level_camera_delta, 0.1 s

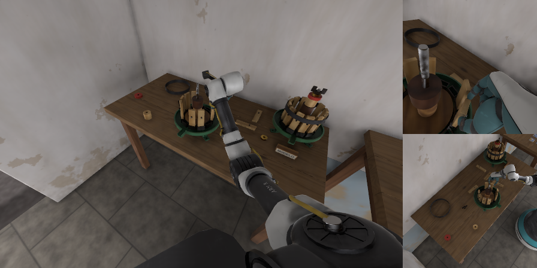R 78 449 641, -29 95 11, 31 -2 95, 23, tips 16 21 124, 15 73 126, 6 45 64, -10 43 57, -22 42 52. Base. Head -26 43. Camera 632, 2 72 69, 100 -2 0

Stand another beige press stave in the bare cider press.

R503488499500501500500t500500500i500500500m500500500r500500500l500500500 B500500500 E500500
